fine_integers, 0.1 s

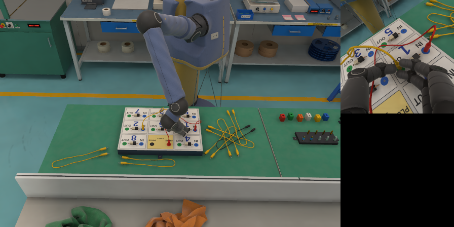R 450 -729 73, -27 60 -76, 96 12 -25, 1, tips 0 -12 159, 15 13 161, -15 9 162. Base. Camera 1166 -1551 1194, -50 53 -68, 71 70 2
45002,-72908,7313,-17042,-17690,-3419,57,0,-1228,15879,1517,1308,16091,-1517,850,16155,0,0,0

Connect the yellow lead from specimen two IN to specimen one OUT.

45225,-73199,7308,-17090,-17685,-3414,0,0,-487,15470,1517,107,15394,-1517,327,15712,-5,0,-1
